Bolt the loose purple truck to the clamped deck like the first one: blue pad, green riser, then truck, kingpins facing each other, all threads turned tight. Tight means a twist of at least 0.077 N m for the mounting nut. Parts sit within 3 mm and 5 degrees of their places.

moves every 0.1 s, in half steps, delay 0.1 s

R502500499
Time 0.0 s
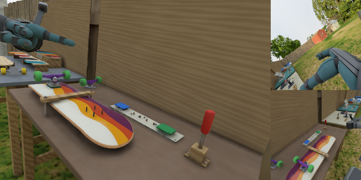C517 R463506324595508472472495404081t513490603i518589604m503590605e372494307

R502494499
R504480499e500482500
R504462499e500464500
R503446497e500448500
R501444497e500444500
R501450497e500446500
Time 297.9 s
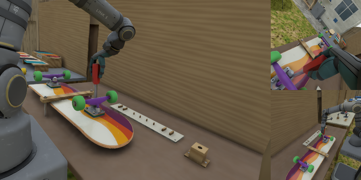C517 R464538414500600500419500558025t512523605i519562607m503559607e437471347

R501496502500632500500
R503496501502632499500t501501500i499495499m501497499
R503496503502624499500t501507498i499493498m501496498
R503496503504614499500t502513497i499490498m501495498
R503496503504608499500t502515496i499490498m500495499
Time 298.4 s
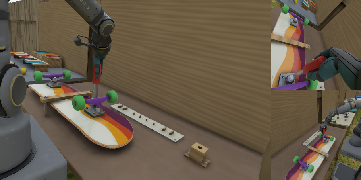C517 R464538413500600498496502600022t512522604i518558605m503555605e439467321

R504496501504604499500t502516495i499489497
R504496501502606499500t502514496i500490497
R504496501502612499500t501511497i500491497m500497498
R502498499502624499500t501508498i500493498m500498499
R500498500501636497500t501506499i499494499m500499499
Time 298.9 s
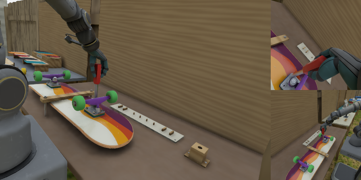C517 R464538413500600499568501573020t512523604i518558605m503554605e432467319

R499498498501646497500t501507499
R500498500501650497500t501509498i499493499
R500500500501652497500t501508498
R500500500499652498500t501506499i500494499
R500500500500652500500t501505499i500495499m500499500
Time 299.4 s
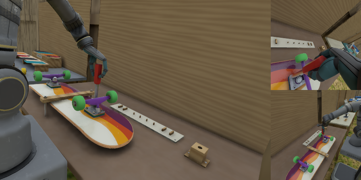C517 R464538413500600500597500476021t512523604i518558606m503555605e435469339

R502498499498642501500t501504499i500496499
R502498499498600501500t501503499i500497499m501500500
R502498499498552501500t501502499
R501498497500518500500t501503499
Rt501508499i499495499m500499500
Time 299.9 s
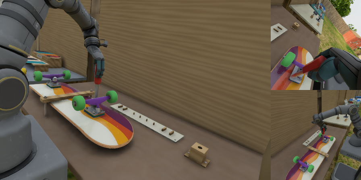C517 R464538414500600500553500415023t512522604i518558606m504555605e440477358

Rt501512497i499492498m500497499
Rt502515496i499490497m500496498
Rt502513497
Rt501507499i500494499m500499500
hold
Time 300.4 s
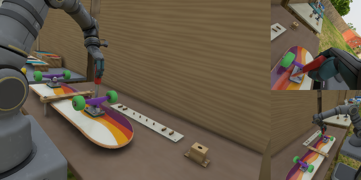C517 R464538413500600500552500414020t512523604i518558605m504554605e440477358

Rt501507498
Rt501505499i499495499
Rt501504499i499496499m500499499
hold
Rt501504499
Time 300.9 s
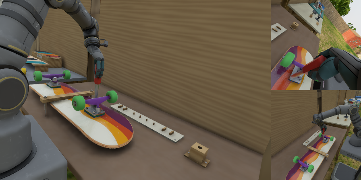C517 R464538413500600500552500414022t512522604i518559606m504555605e440477358

hold
Rt501502500i500498500m500499500
Rt500501500i500501500m500500501
R501498497500498500500t500499500m500501500
Rt500499500i500502500m500502500
R501498497500472500500t500498500i500502500m500503500
R502498499500428500500t500497500i500503500m500503500
R501498497500386500500t500493500i500506500m500508500
R501498497500362500500t501494500i500504500
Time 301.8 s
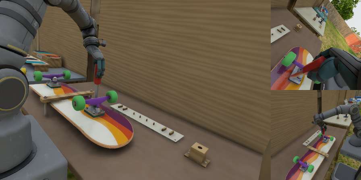C517 R464538413500600500564500423028t512520605i518562606m503558605e439475355

R501498497500354500500
R502496499500352500500
R502496499500352500500i500499500
R504496501500352500500
R505496502502360499500
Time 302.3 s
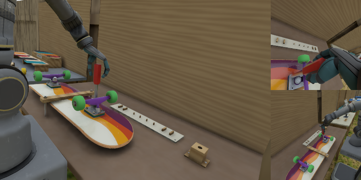C517 R464538413499600499599501517038t512514605i518566606m503565605e433467331

R505498502502370499500
R503498503504384499500e518502455
R503498503502392499500
R501498504502398499500
R501496504502398499500
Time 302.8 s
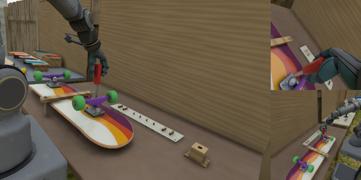C517 R464538413500600500544501590038t512514605i518565606m503565605e433467317

R501496502500392500500
R503498501500384500500
R502500499500372500500
R504500499503362501500
R502500499505380502500
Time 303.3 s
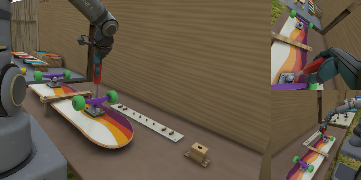C517 R464538413500600498466502594038t512514605i518565606m503565605e438467326

R502502499505424502500
hold
R501500497
R501500497500498500500
R502500499
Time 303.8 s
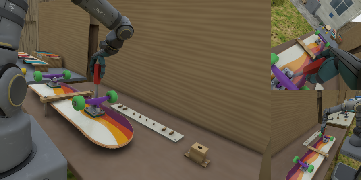C517 R464538413500600501423500563038t512514605i518565606m503565605e436470343

hold
Rt500503500i500495500m500497500
Rt500505500i500493500m500495500
R502500499498502501500t500505500i500492500m500495500
Rt500505500m500495500
R503500501t500505500i500497499m500495500
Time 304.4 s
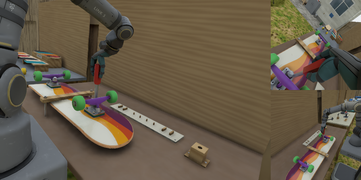C517 R464538413500600500423500563028t513518605i518557606m503560605e436470343

R503500501500502500500t500501500i500497499m500499500
R501500502500510500500t501506498i499493498m500499499
R501500502500550500500t501513496i499489497m500497498
R499498504500596500500t502517495i499488496m500496498
R501498502498624501500
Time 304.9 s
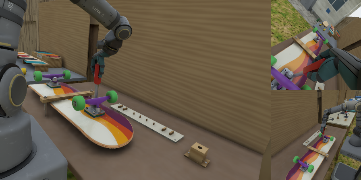C517 R464538414500600499433501575023t512520604i518555605m503557605e436469341

R500498500500628500500i499488497m500496499
R503498501502618499500
R504498501504610499500
R504498501504604499500
R504498501504602499500
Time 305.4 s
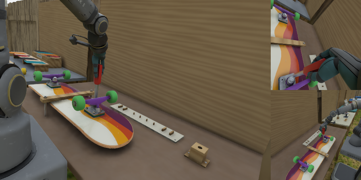C517 R464538414499600499515501599023t512521604i517555606m503557605e438467319

R504498501502604499500
R504498501502610499500
R502500499500622500500
R500500500500636500500
R499500498502644499500
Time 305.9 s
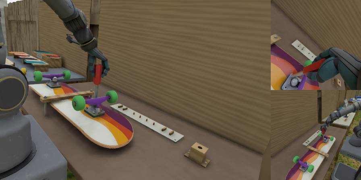C517 R464538413499600499582501558023t512521604i517555606m503557605e432467321

R498500501501648497500
R500500500501650497500
R500500500499650498500
R500500500500650500500
R502500499498640501500
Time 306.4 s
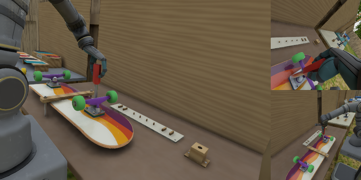C517 R464538413500600501589500454023t512521604i517555606m503557605e436470344

R502500499498600501500
hold
hold
hold
R502500499500500500500
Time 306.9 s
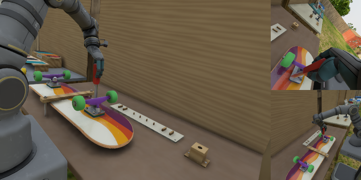C517 R464538413500600500552500415023t512521604i517555606m503557605e440477358

hold
Rt501508498i500494498m500498499
Rt500499500i500499500m500499500
Ri500501500m500501500
R502498499500498500500t500499500i500502500m500502500
R501498497500472500500t500499500i500503500m500503500
R501498497500428500500t500498500i500503500m500503500
R501500496500388500500t501494500i500508500m500506500
R501498497500364500500t501496500
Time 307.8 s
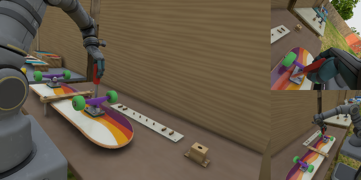C517 R464538414500600500564500423029t512518604i517559606m503560605e439475355

R501498497500356500500
R504496499500354500500i500501499
R504496499500354500500
R504496501500354500500
R505496502500362500500
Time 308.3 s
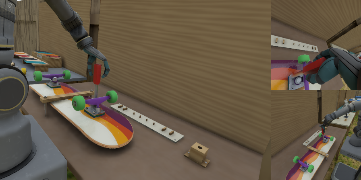C517 R464538413500600500599500516038t513514604i517565605m503565605e433467332

R505498502502372499500
R503498503502384499500e516504454
R501498504502394499500
R501498504502400499500
R501496504502402499500
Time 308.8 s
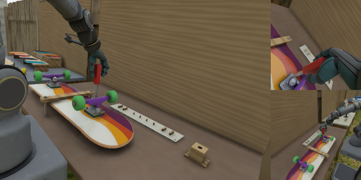C517 R464538413499600499547501588038t513514604i517565605m503565605e433467318

R501496502500396500500
R501498502500388500500
R503500501501378502500
R502502499503366501500
R502500499504358501500
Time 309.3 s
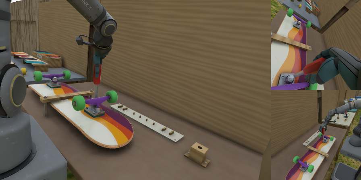C517 R464538413500600498471502596038t513514604i517565605m503565605e438467325

R502502499504354501500
R504502499501352502500
R504502499499352503500e519562627
R501502497499378503500
R499500498499426504500
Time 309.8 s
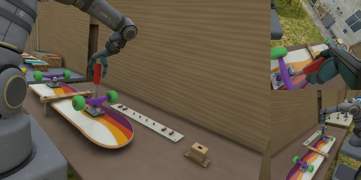C517 R464538414502600500402502522038t513514604i517565605m503565605e438475355

R501500497499468503500
hold
hold
hold
Rt500503500i500498500m500498500
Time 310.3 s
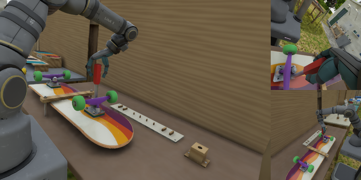C517 R464538414500600499401500489038t513514604i517565605m503565605e439480362

R501498497502502499500t500505500i500492500m500492500
Ri500491500m500496500
Rt500504500i500496500m500496500
R499498498501502502500t500503500i500497500m500496500
R499498498501510502500t500503500
R501500497500550500500t500499500i500499500m500499500
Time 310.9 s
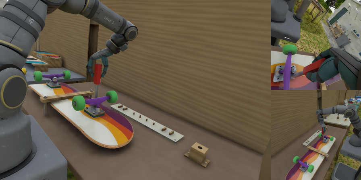C517 R464538413500600500401500490026t513519604i517558605m503558605e439479361

R501502497500594500500t500506499i500498500
R501500497500628500500t501512497i500494498m500498499
R500500500500642500500t502516496i500491497m500496498
R501496502500644500500
R501494504500644500500t502514497i500489498m501495499
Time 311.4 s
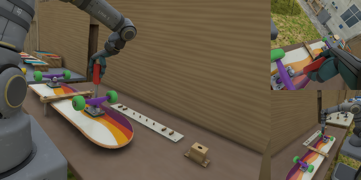C517 R464538413501600500414501552023t512522604i518557605m503557605e437471347

R501494504500636500500i499489497
R501496502502626499500
R503496501504614499500m500496499
R504496501505606496500
R505496502503600497500
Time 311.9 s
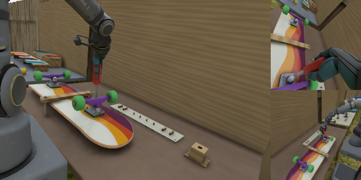C517 R464538413500600498495502600022t512521604i518556605m504556605e439467320

R505498502502600499500
R504496501502604499500
R504496501502612499500t503515496
R502498499502624499500
R500498500502636499500
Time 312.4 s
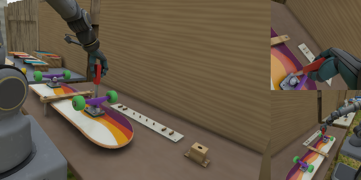C517 R464538413500600499565501576022t512521604i517556605m503556605e432467319

R500498500502644499500
R498498501501646497500
R500500500501646497500
R500500500499646498500e521536622
R502498499500646500500
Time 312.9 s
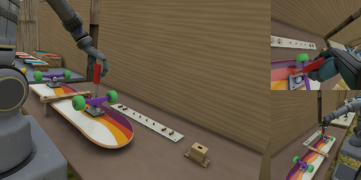C517 R464538413500600500599500484022t513521604i517556605m503555605e435469339

R502498499498638501500
R502498499497598499500
R502498499497552499500
R501498497
Rt502510497i500493498m500498499
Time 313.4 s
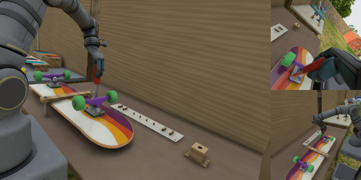C517 R464538414500600500553500415022t513521604i517556605m503555605e439477358

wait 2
Rt501505499i500496499m500499500
Rt500500501i499500500m500499500
R502498499500498500500t500499500i500501500m500501500
R502498499500490500500t500499500i500501500m500502500
R501498497501450502500t500498500i500502500m500503500
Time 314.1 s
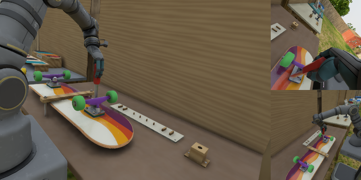C517 R464538413500600499552499414025t513520605i518558605m503556605e439477358

R501498497501406502500t500498500i500503500m500503500
R501498496500370500500t500495500i500506500m500507500
R501498497502354499500
R501498497500350500500
R502496499500350500500
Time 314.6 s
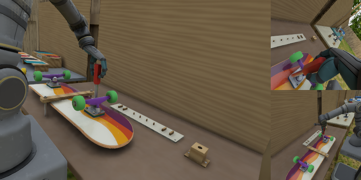C517 R464538413500600500593500464035t513515604i518563605m503563605e435470345

R504496501500352500500i500501500
R505496502500354500500
R505498502502364499500
R505498502502376499500
R503498503502388499500
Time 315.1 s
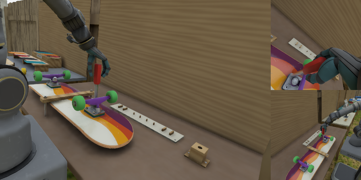C517 R464538413500600498576501565038t513514604i518565605m503565605e432467321

R501498504502394499500
R501496504502396499500
R501496502502394499500
R501496502501386502500
R501500502501376502500
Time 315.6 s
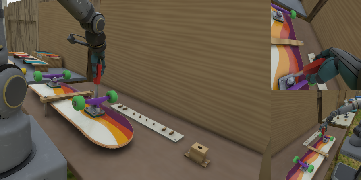C517 R464538413500600499507501600038t513514604i518565605m503565605e437467318

R503500501503364501500
R502502499504356501500
R501502497504350501500e490542660
R503502497503350501500
R502502499501348502500
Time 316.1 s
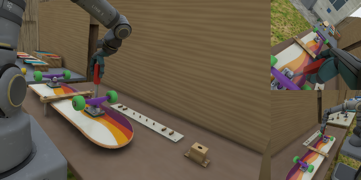C517 R464538413501600500421501561038t513514604i518565605m503565605e436470344

R502502499499358503500
R501500497497398503500
hold
hold
R501500497500496500500
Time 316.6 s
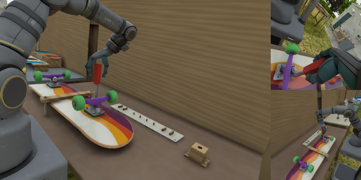C517 R464538413500600500403500478038t513514604i518565605m503565605e440480363

R502500499
hold
hold
Rt500505500i500495500m500495500
hold
R502500499500498500500t500505500i500495500m500495500
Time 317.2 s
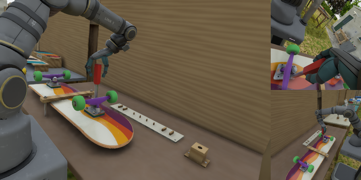C517 R464538413500600500403500476036t513515604i518564605m503564605e440481363

Rt500504500i500495500m500495500
Rt500504500i500495500m500495500
R502500499501510502500t500504500
R501500497500552500500t500505499i500498499m500499499e490482476
R501502497500598500500t501511497i499494498m501498499
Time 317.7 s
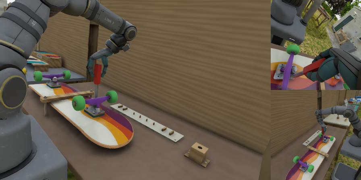C517 R464538413500600500403500476025t513520605i518557605m503557605e440481363

R499500498500632500500t502516495i499491497m501496498
R500500500502646499500t502515496
R501498502503650501500t502515496i500490497m500494498
R501496504501650502500
R503496501501644502500i500490498
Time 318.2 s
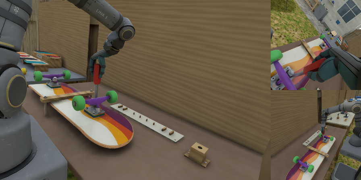C517 R464538414501600500420501560023t513522604i518556605m504557605e436470344

R503496503500636500500
R503496503502622499500
R503496503504612499500
R504498501503606497500
R504498501501604497500
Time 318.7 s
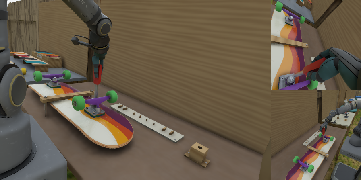C517 R464538414500600499504501600023t513521604i518556605m504557605e438467319

R504498501502606499500
R504498501502612499500
R502498499502624499500
R500498500502636499500
R500498500501646497500
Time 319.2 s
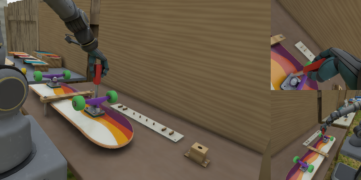C517 R464538413500600499574501567023t513521604i518556605m504557605e431467321

R500500500501650497500
R500500500499652498500
R500500500500652500500
R500498500500652500500e523546621
R502498499500642500500
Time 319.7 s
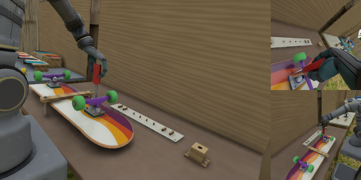C517 R464538413500600500594500465023t513521604i518556605m504557605e436470344

R502498499497600499500
R502498499497552499500
hold
R501498497500504500500
hold
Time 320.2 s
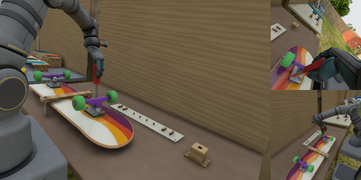C517 R464538414500600499552499415023t513521604i518556605m504557605e439477358

hold
Rt501508498i499495498m500497499
R502498499501498502500t500499500i500499500m500499500
Ri500501500m500501500
R502498499500490500500t500499500i500502500m500502500
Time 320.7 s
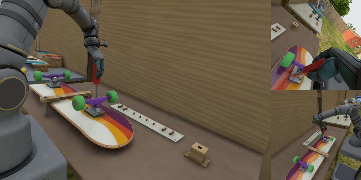C517 R464538413500600499552500415025t513520604i518557605m503557605e439477358

R501498497500452500500t500499500i500503500m500503500
R501498497500408500500t500498500i500503500m500503500
R499498496500374500500t500494500i500506500m500505500
R501498496500360500500t500495500
R501498497500354500500m500503500
